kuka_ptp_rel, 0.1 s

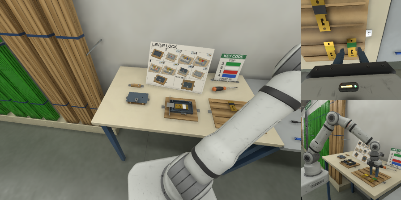R joints 66 32 97 -1 50 -51, 283 -510 936, -1 -1 -100, -25 -97 1, 42. Torso joints 477. Base. Camera 1 137 1506, 66 -11 -75, -16 -99 0

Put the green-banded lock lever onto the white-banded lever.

PTP_REL {A1 -0.01, A2 0.27, A3 -0.08, A4 0.00, A5 -0.18, A6 0.01}
